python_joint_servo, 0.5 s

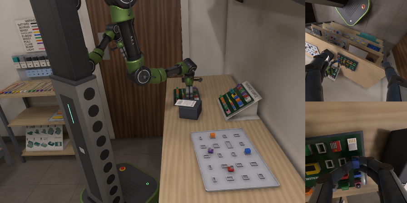R joints 16 0 89 29 -66 124, 496 -292 51, -5 -4 -100, -83 -55 6, 11, tips 0 -15 145, 12 13 146, -12 13 146. L joints 6 -3 130 0 -101 -132, 441 190 270, 0 -48 -88, 68 64 -36, 126, tips 0 75 145, 12 -74 147, -12 -74 147. Torso joints 754. Base. Camera -616 -990 679, 66 61 -44, 64 -76 -10
right.servo_j([0.272, 0.002, 1.555, 0.513, -1.154, 2.167])
right.gripper.move(0.011)
right.move_thumb(0.000, -0.015, 0.145)
right.move_index(0.012, 0.013, 0.146)
right.move_middle(-0.012, 0.013, 0.146)
left.servo_j([0.099, -0.059, 2.266, -0.003, -1.755, -2.300])
left.gripper.move(0.126)
left.move_thumb(0.000, 0.075, 0.145)
left.move_index(0.012, -0.074, 0.147)
left.move_middle(-0.012, -0.074, 0.147)
torso.move(0.754)
base.move(0.000, 0.000, 0.000)

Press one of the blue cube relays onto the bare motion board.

right.servo_j([0.273, 0.011, 1.502, 0.522, -1.118, 2.143])
right.gripper.move(0.000)
right.move_thumb(0.000, -0.006, 0.141)
right.move_index(0.012, 0.007, 0.144)
right.move_middle(-0.012, 0.006, 0.143)
left.servo_j([0.098, -0.056, 2.261, -0.004, -1.755, -2.298])
